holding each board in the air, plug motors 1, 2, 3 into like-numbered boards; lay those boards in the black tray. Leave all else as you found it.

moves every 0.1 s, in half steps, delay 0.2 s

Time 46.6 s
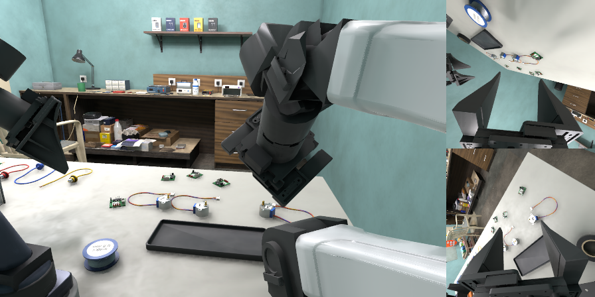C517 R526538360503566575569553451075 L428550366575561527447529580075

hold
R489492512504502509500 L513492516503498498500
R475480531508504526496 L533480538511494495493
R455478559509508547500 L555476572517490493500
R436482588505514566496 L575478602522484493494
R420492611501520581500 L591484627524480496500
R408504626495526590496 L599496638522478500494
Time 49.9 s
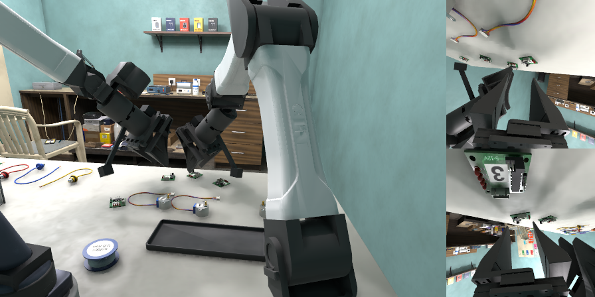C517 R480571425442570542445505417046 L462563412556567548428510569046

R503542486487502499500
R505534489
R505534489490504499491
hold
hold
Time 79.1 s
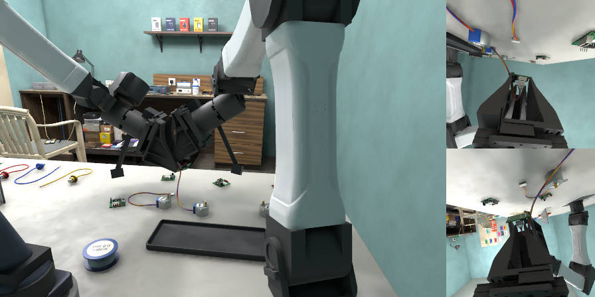C517 R471555399416552515483501401014 L475560398589543487518494598034

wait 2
R510500508502504496500 L503496501
R514518507498506494500 L503494501501502497500
R517526508494506492500 L506490501
R521532506493506490500 L507486503501504494500
R521538503491506489500 L508482502503504493500
R524542503489508488500 L509476503504504492500
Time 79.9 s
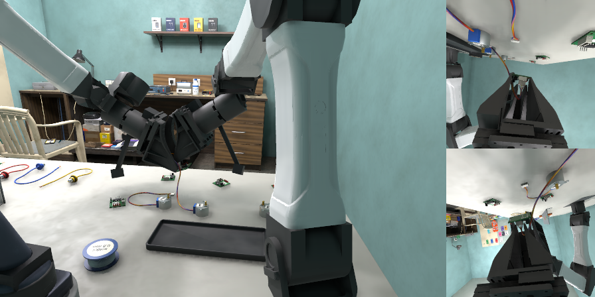C517 R472555399416552516482501402014 L475560398589543487518494598034

R524544501
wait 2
R521552488484506487500 L525450512512506482500
R522562476477506484500 L536428522519508475500
R532580465471508481500 L536422529523506473500
R548602454465510475500 L533416536524504472500
R573634437455514465500 L539384541532506465500
R601668417445520453500 L548348543540510455500
R626698393435524438500 L553310544549514444500
R646722377425528423500 L556278545555516435500
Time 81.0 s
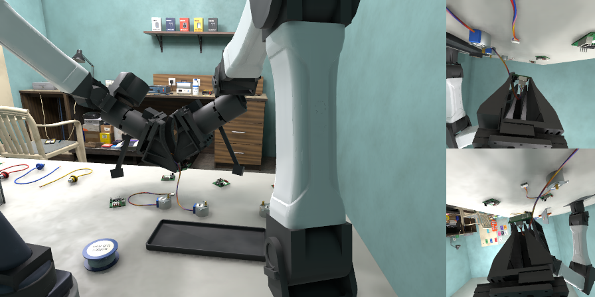C517 R472556399416552516482501402014 L475559398589543487517494598034

R651720376422530415500 L559268545557518431500
R651712381422530408500
R651706381423528405500
R646690387426528407500 L558276543556518432500
R613650413444526429500 L553322540545514444500
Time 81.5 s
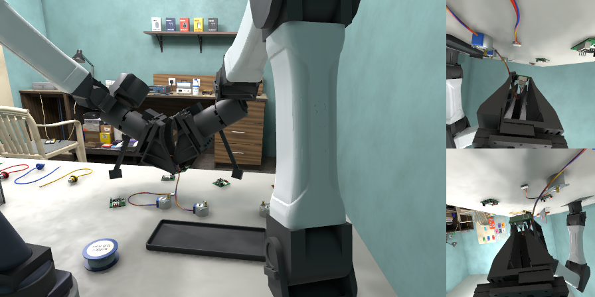C517 R473559398415551514484500401014 L475560398589544487517494598034

R575600443461524456500 L544376531531510460500
R543550467480516480500 L531428518518508476500
R515506483493508497500 L519472507508504490500
R509500489496506501500 L514480507506502491500
R508502490494506502500 L514480510
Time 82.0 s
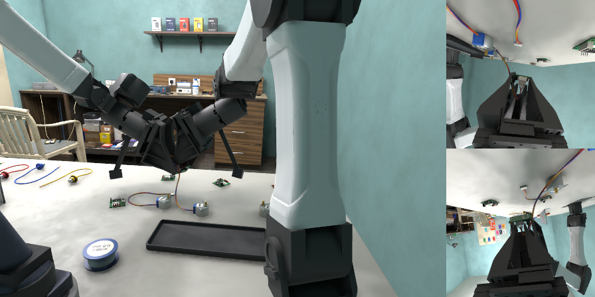C517 R472557398416552515484502401014 L475560397589544486518495598034

hold
hold
R501504487496500501500 L512486507504500495500
R491500487498496501500 L508492502502502499500
R488498486499494503500
hold
R491498489
R491498489 L508490504502502496500
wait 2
R489496491501496504500 L505492504501502497500
R488494493 L504496502502502499500
hold
R488494493501494504500
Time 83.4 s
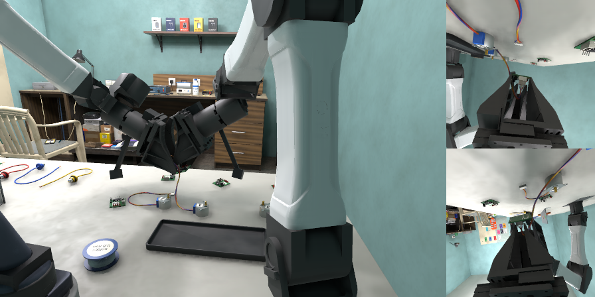C517 R471556398415550515484503401014 L475561397588545485518496598034

R491496494501496504500 L502498503
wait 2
R496492498501500502500
R501490502502504499500 L503498501
R502488503502506499500
R504492502499508498500 L503496501
R507510500494508494500 L503492505503502498500
R511530498488508493500 L504488507504502495500
R514540493486508490500 L507482510506502494500
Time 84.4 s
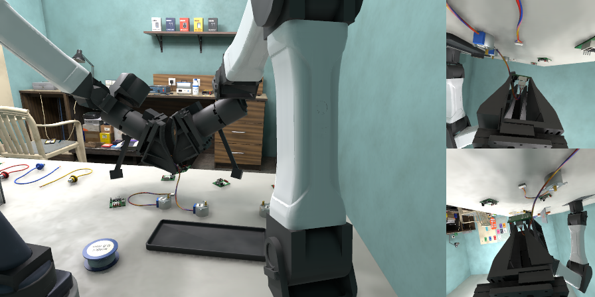C517 R471556398414549515483502401014 L475561396588545485519496598034

R518546491485508488500 L509478511506502491500
R517546489484508487500
R517546489 L509478511
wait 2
R533574471476510482500 L521450517513504484500
R551606454466512474500 L530420523519506475500
R573644430454516459500 L539382530529508464500
R598678406439522444500 L548344533538512453500
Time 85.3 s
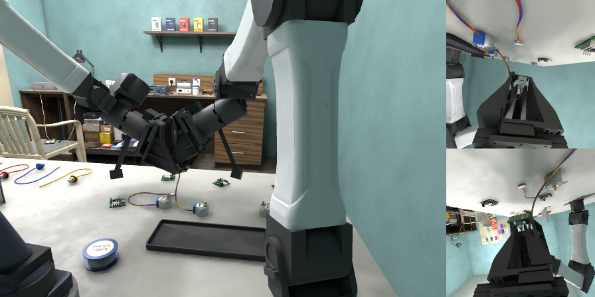C517 R471556398415550516482501402014 L475560397588544485518496598034

R627706377425526430500 L555304540548514439500
R652728353413528416500 L562270543557516431500
R654726348410526411500 L562262543560518427500
R650716353410524408500
R650706353411524405500
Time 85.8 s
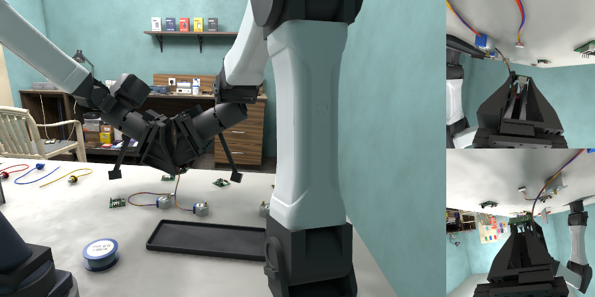C517 R472559397415550516482500402014 L475560397588545486518496598034

R643688362416522409500 L560272540556520429500
R611648400439522433500 L552318535543516442500
R574598439461518459500 L539372530530512458500
R539548465482512483500 L521426517518508476500
R509504484499504503500 L504472509505504489500
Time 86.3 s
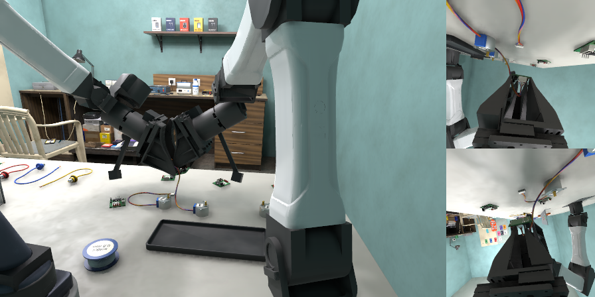C517 R472560397416552514482498402014 L475560397588545486517496598034

R503500486501502504500 L501480509504504492500
R504502488498502504500 L499480510506502494500
L501480512
hold
R504502488496502501500 L501482509504502495500
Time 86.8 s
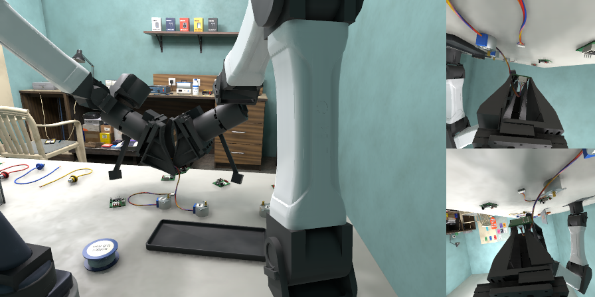C517 R472558397414549516483502402014 L475561396588545485518497598034

R488472496504496507500 L496502501498500501500
R472444504514492514500 L488522493494500509500
R468438507517490515500 L486526490
R474444508514492514500 L487524492
R492480506503496508500 L495506496499500503500
R506514501491502501500 L501490502503500498500
R510522501490502499500 L502486503504500495500
R507522500 L502486503
R506522498490502499500
hold
R500500500500500500500 L502486503504502495500
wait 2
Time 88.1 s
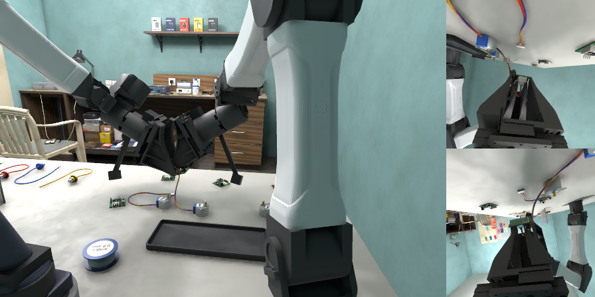C517 R471558397414548516483501401014 L475561396588546485518497598034

hold
R500500500500500500510
R500500500500500500504
hold
R505492497497500499500 L504488502
R508480490500498500500 L506492501502502496500
R516470485
R529462478
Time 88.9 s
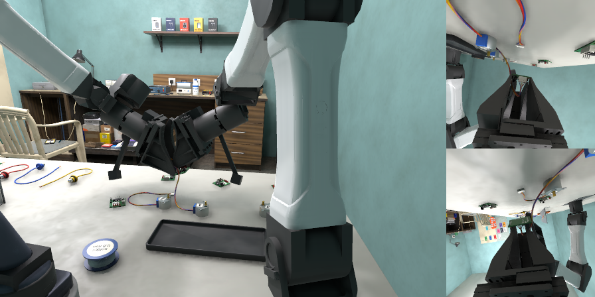C517 R471558397413547515483501401018 L475561396588546485518497598034

R548456475496500498500 L503494505
R568454479494504494500 L503496505503500501500
R594472493488512482500 L500500500502502503500
R619498510482522469500 L500504493504506509500
R641518524473534456500 L501508473504516517500
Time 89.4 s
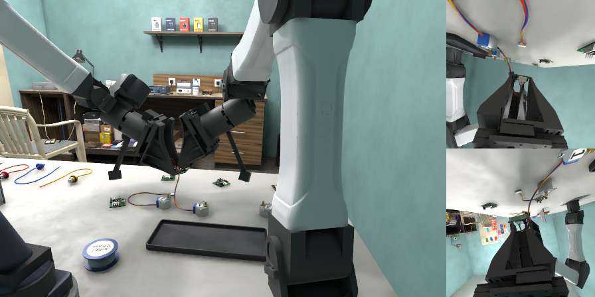C517 R477555395415550516482499402018 L475561396588545484519498598034

R656532536466544446506 L507510452505528526500
R648544539463544448500 L522508421509546532500
R632544533465542451504 L530510394513562537500
R601538522471532464500 L534516377514574539500
R567526513479524476500 L529520370515582538500
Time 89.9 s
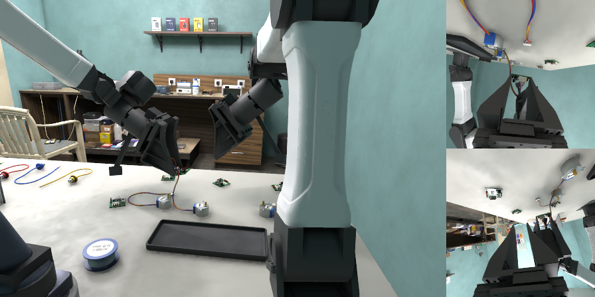C517 R499554402430566525463496407024 L477560391583551477529496596034

R539518508 L523526372514586536500
L518528378513588534500
R511508502 L518538382513588530500
L519546391509586525500
L518558404508576519500
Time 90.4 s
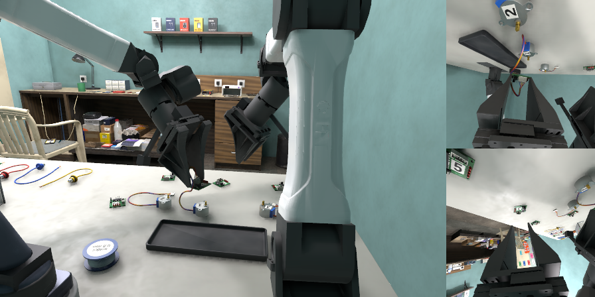C517 R511558406444578527450494414028 L489558370557565451569494572034

L519566423507564514500
L512562446506546508500
L511548469505530504500
L507532486
hold
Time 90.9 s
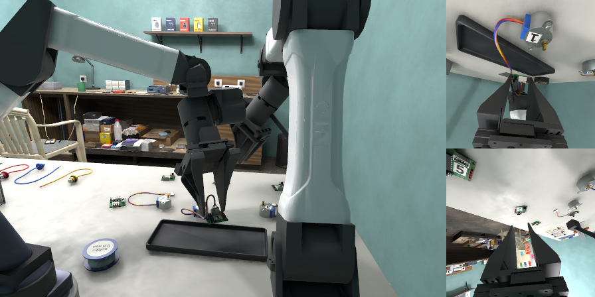C517 R511558406444579527449493414028 L498566353528572436593496536034

L507510503
hold
hold
L493524497499506503500
L484534491498510504500
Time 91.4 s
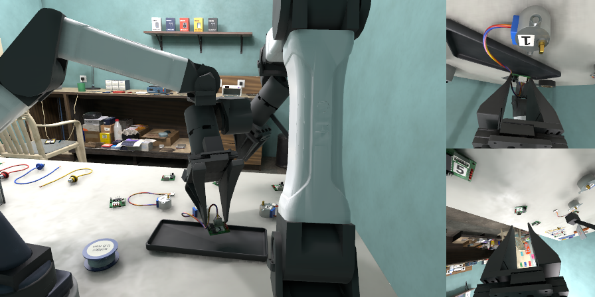C517 R511558406444579527449493414028 L499568351524572435595495530034

L480544487499512506500
L476554485498514508500
L477558484497512509500
L481556486497508509500
L482552491496506512500
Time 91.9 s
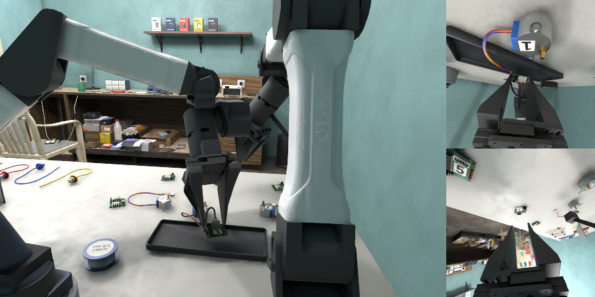C517 R511558406444579527449493414028 L497570351522572434596495527034

L485546496
L489540498497502509500
L489540498497502509511
hold
hold
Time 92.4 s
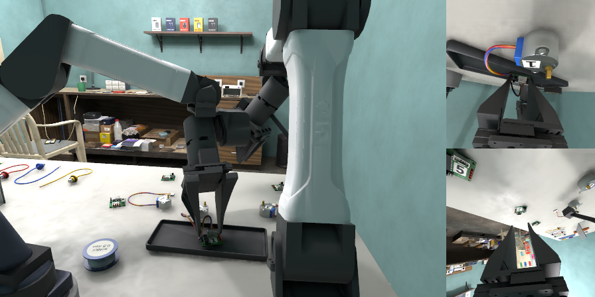C517 R511558406444579527449493414028 L496573350519572433597497525034

hold
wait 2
L487512506500500507500
L486486514
L481466522503498508500
L478446529504496509500
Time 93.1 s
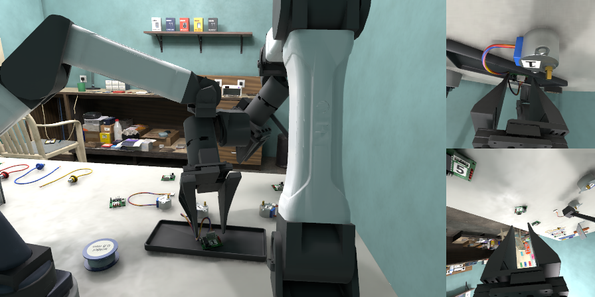C517 R511558406444579527449493414028 L496573350519571433597497525045

L475422543511486509500
L470404553518474509500
L459402558526456514500
L449402560531442518500
L433414561533430524500
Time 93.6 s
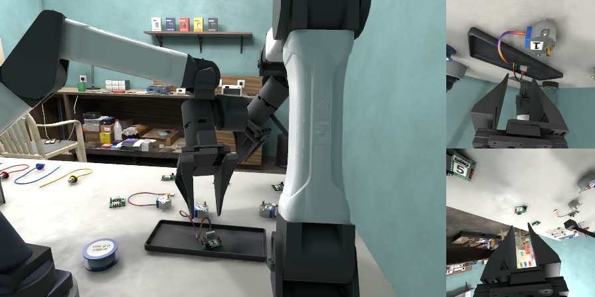C517 R511558406444579527449493414028 L493565355519574436595501530045

L418440561530422535500
L407470562525418546500
L400490559520418556500
L402500558519418557500
L404502554519418557500
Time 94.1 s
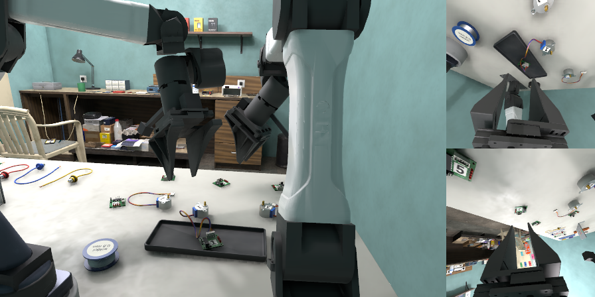C517 R511558406444579527449493414028 L481552363526587457578507562045

L404500551519418554500
L408500549523416552500
L411510550524416551500
L414522552525418553500
L420534553528418549500
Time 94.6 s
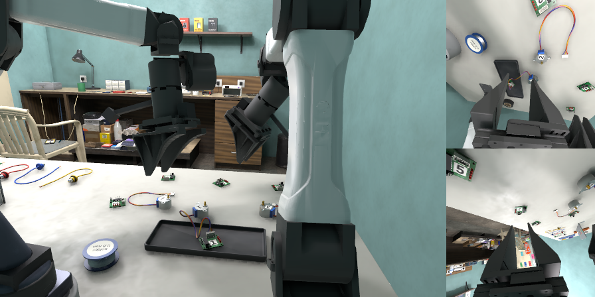C517 R511558406444579527449493414028 L467554372513596475539519590045

L426548554529420548500
L423566551528422549500
L426582547526428550500
L432586538521438546500
L442580529515452541500
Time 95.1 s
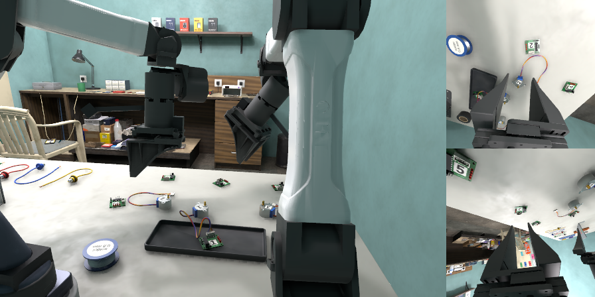C517 R511558406445579527449493414028 L455559381494599490493509599045

L458564516510466529500
L474550508504480521500
L483534504
hold
hold
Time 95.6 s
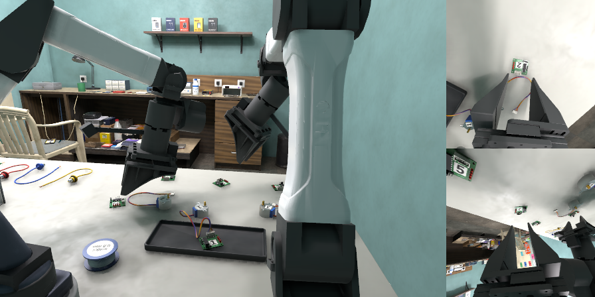C517 R511558406445579527449493414028 L446570384477597493469500595045

L492516503
hold
L491518497497498507500
L488522493494500509500
L486530490493500512500
L485538488490500514500
L484542487491500516500
L482544488491500516500
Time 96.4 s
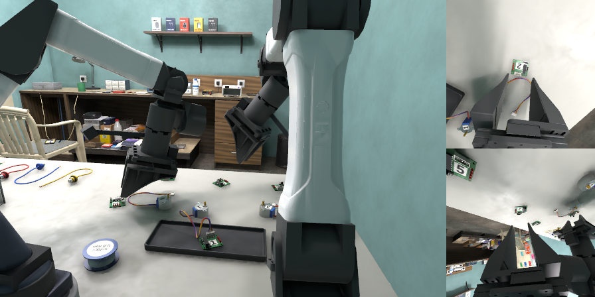C517 R511558406445579527449493414028 L446571384476597492469499595045

L486538490492500513500
L491530494
L495524496496500508500
hold
L498516497496500505492
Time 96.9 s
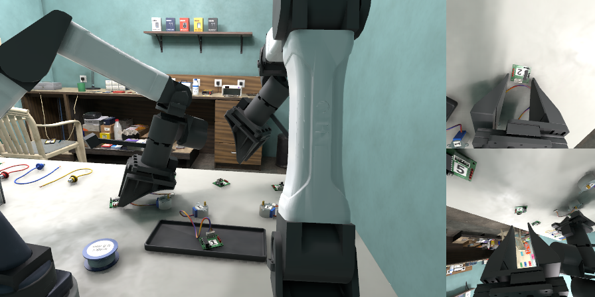C517 R511558406445579527449493414028 L445576383470595489469501595045

hold
L498516497496500505497
hold
L498516497496500505493
hold
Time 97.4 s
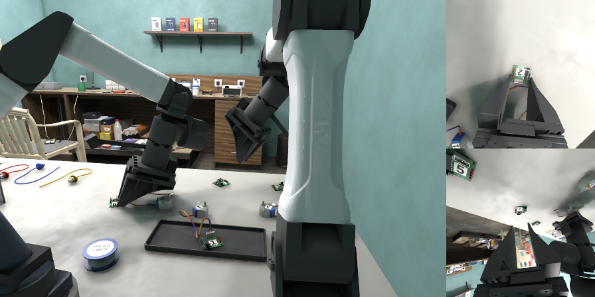C517 R511558406445579527449493414028 L444576383469595489469501595035

hold
hold
L499490496498498501490
L501466497499496498500
R506508501 L498446504499488496500
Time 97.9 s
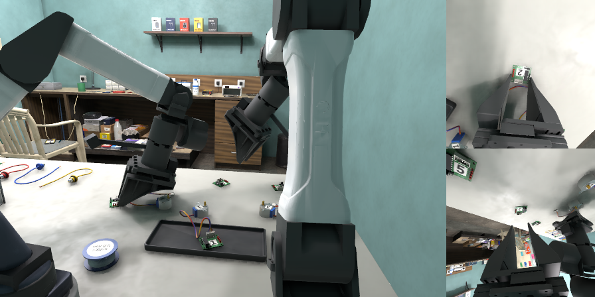C517 R511558406445579527449493414028 L444576383469595489469501595034

R506510501 L496432515501474490500
R499514496492500496500 L489432534505456482500
R491518489488498489500 L476440554506436477500
R473526482481494474500 L465448571508422473500
R455532475475486459500 L459458580508412473500
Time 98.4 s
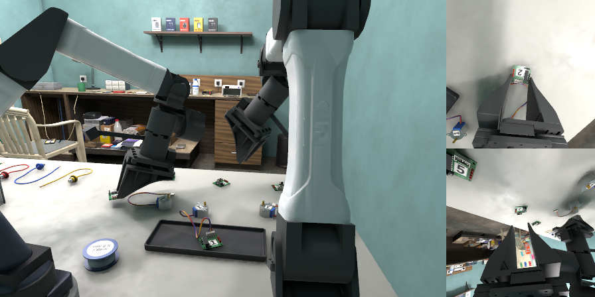C517 R511558406445579526449493414028 L443571385473595486460502591034

R425532473471476442500 L458464581508410473500
R405532469471468428500 L458468578507408474500
R394530467477464419500 L459468575507408474500
R389530463483460413500 L460466577507408471500
R392530461491460415500 L462456583509408470500
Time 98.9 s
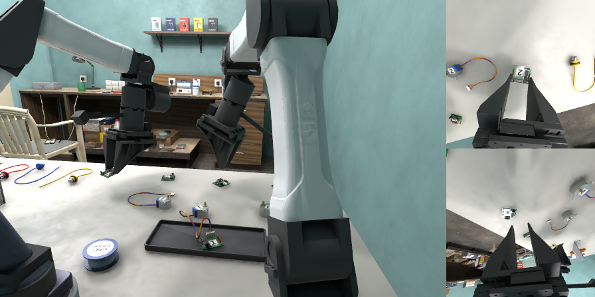C517 R497562404463592511462495408028 L433564401494598482420506560034

R401532463497460420500 L463448589512410468500
R419536468499466433500 L464446586513414470500
R436540473499472448500 L463448582513422472500
R463538481 L469454566510438479500
R489532488497494478500 L478464546509456484500
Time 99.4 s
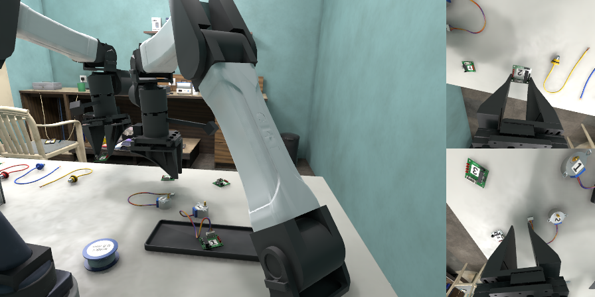C517 R470568398501600504491504401028 L423559417516598490402517511034

R506520494 L493472529
R508512502499502491500
L509474511
hold
R504510502
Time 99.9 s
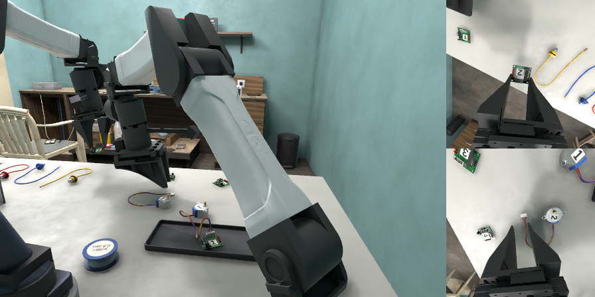C517 R467571396511599503497503400028 L417557423522597496403522490034

R507518496497500495500
R511528491494500494500
R512536485490500492500
R516544480488500489500
R514550481488500489500
R513552484488500489500
R514548488489500491500
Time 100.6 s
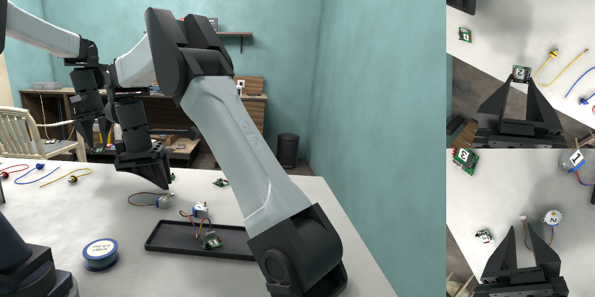C517 R467573395512599502497502400028 L418557423523597496403522489034

R513542494
R511532495494502494500
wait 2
R502500503501502502500
R495476511506502508500
R492470513507502510500
R490470514508502512500
R489472512
R491478511507502510500
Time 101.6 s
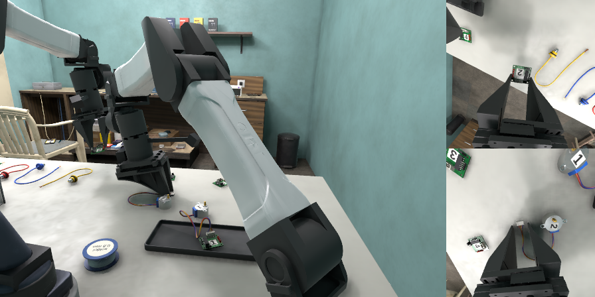C517 R468577394515599498497498400028 L418557423523597496403522489034

R493496507503500505500
R498516501498500501500
R502522499496500498500
R505524497495500496500
R508524497494500494500
hold
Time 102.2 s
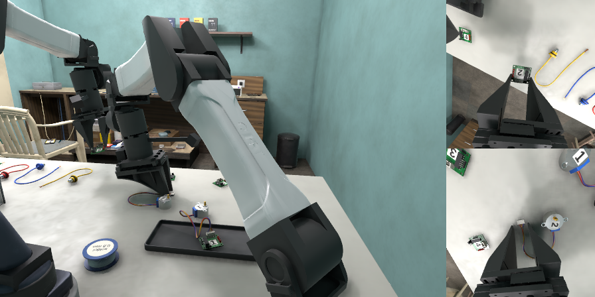C517 R468577394514599499497499400028 L418557423523597496403522489034

R506522498
hold
R506522498495500496489
R506524498
R505526497495500496497
hold
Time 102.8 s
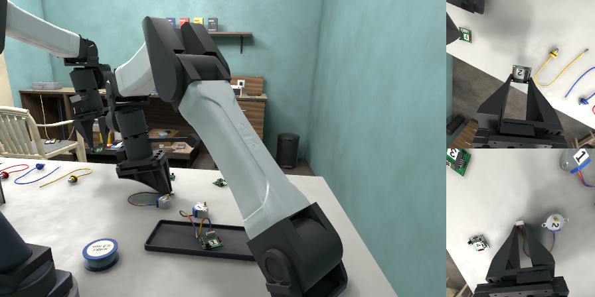C517 R468577394514599498497499400017 L418557423523597496403522489034

R507526496494502494497
hold
R507526496494502494495
hold
hold
hold
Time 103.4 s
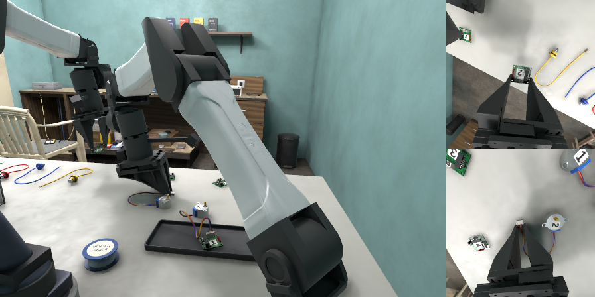C517 R468577394514599498497499400014 L418557423523597496403522489034

R503500501497500499490 L509476511
R497476507502502503500 L513476513509496492500
R489454517507502514500 L527482508508490487500
R481436529516504528500 L547486505508482480500
R473422539528506546500 L575486505508468468500
R468406553542506563500 L602482502507456457500
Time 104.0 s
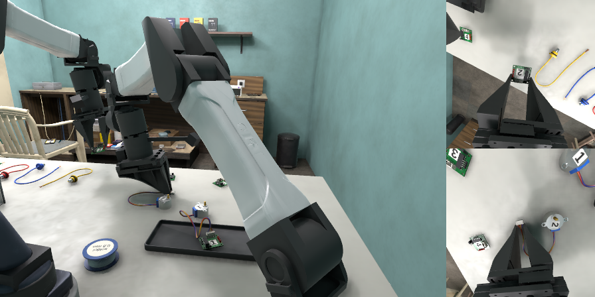C517 R468576395514599499497499400014 L418557423524597496403523488034

R472398555552506576500 L625476504506446443500
R472400559559504581500 L640468505504440433500
R477406559562500583500 L645460505496438426500
R480408557566496581500 L648456503487440420500
R480408554569492579500 L648464498477446419500
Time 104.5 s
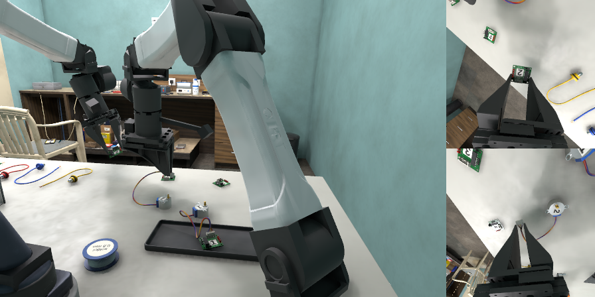C517 R467563399486598517489515402014 L431558421541591504414540468034

R481404551574490576500 L647474494466452419500
R484406544574488568500 L640476487459462424500
R488414539571488561500 L629476481456470431500
R485436536558492548500 L607482480457478442500
R482462534542494535500 L579500479461486459500
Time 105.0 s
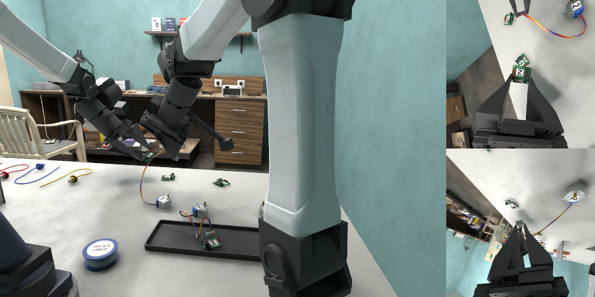C517 R470554402454578543478537410014 L451560417567574509444558441034

R474486529526496521500 L547508481469492475500
R471502524514498510500 L526510488478496486500
R474508519506500506500 L512508492486498493500
hold
hold
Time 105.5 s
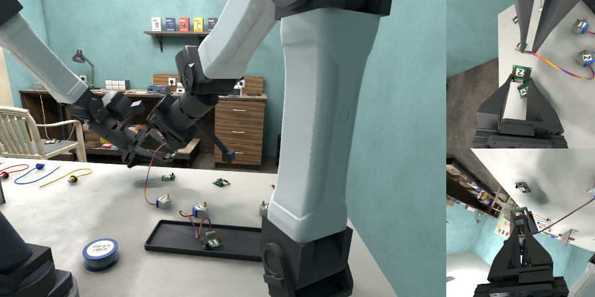C517 R468549406438553558471553421014 L467559413583555503467555423034

L503512491
hold
R493500507501502502500
R491502508497504499500
R486504512493506497500
R477506523492508496500
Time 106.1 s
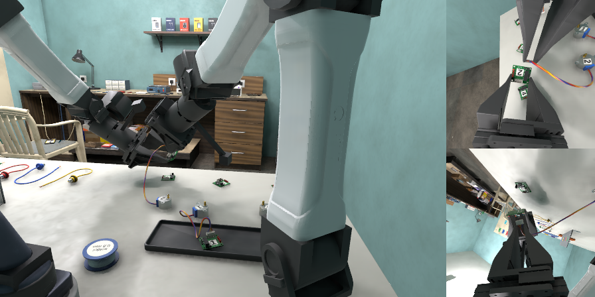C517 R467551407438553558471553420014 L467559413584554503469554422034

R466504532492508496500
R465506538496506498500
R468510535497506499500
R477516527497504499500
R482518519
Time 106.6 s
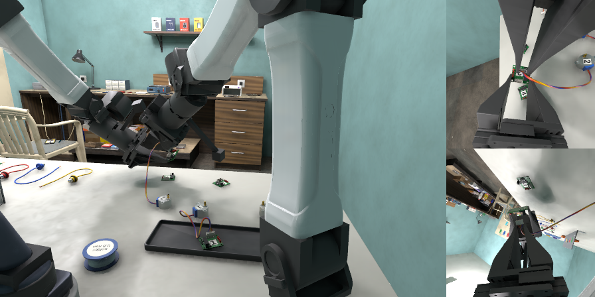C517 R463550411440554559470552420014 L467559413584554503469553422034

hold
R488504511
hold
hold
R493498512501502502500 L504504495499502498500
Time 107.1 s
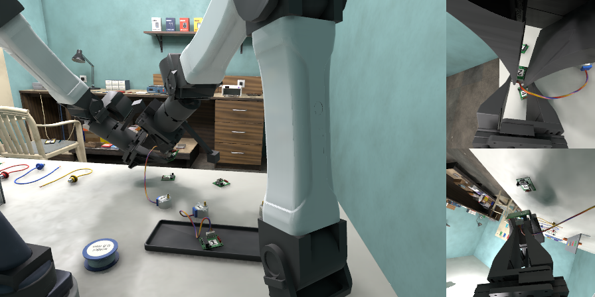C517 R461553413441556558469551420014 L467559413584554503469553421034

R494502513502502499500 L503498498502502499500
R496504515 L504498499
R498508516
R503512512498504497500 L504496499501502497500
R508516512497506495500 L504492499502502496500
R514520510496508493500 L504488499
R519524507494508492500 L506486498503504493500
